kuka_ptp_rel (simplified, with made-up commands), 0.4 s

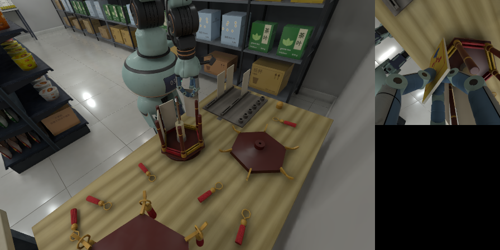R joints 26 19 135 9 23 38, 301 -144 188, -1 4 -100, 30 -95 -4, 1, tips 0 -10 146, 6 4 146, -6 4 146. Torso joints 318. Base. Camera 649 -595 562, -47 55 -69, 81 58 -8

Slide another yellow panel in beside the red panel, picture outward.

PTP_REL {A1 2.30, A2 2.15, A3 -1.32, A4 1.16, A5 -0.84, A6 0.28}
GRIP(0.0)
